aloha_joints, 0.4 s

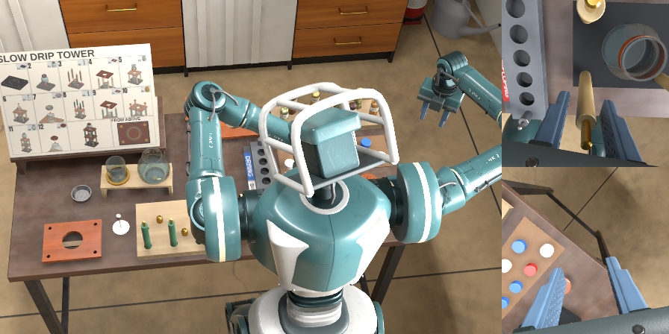R joints 110 72 -113 97 -85 85 -121, 438 -418 219, -1 0 -100, -58 -81 0, 44. L joints 95 1 -111 112 -92 68 99, 279 -54 128, -1 -1 -100, -19 -98 1, 34. Torso joints 408. Base. Camera -739 278 1708, 58 -9 -81, -12 -99 3
[1.666, 0.019, -1.934, 1.955, -1.613, 1.192, 1.732, 0.31, 1.912, 1.263, -1.976, 1.699, -1.478, 1.485, -2.112, 0.40, 0.408, 0.000, 0.000, 0.000]

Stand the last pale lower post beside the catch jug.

[1.687, 0.028, -1.907, 1.967, -1.586, 1.210, 1.727, 0.31, 1.912, 1.263, -1.976, 1.699, -1.478, 1.485, -2.112, 0.40, 0.408, 0.000, 0.000, 0.000]
